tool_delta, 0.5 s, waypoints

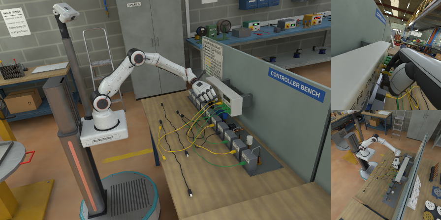R 267 721 1389, 49 84 -24, 18 -37 -91, 0, tips 24 52 153, 26 81 157, 9 64 88, -14 61 79, -31 59 72. Base. Camera 912, -5 47 88, 99 11 0

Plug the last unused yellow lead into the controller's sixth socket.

R509499503496496508500t506519490i504482490m500500500r499501499l501500500 B500500500
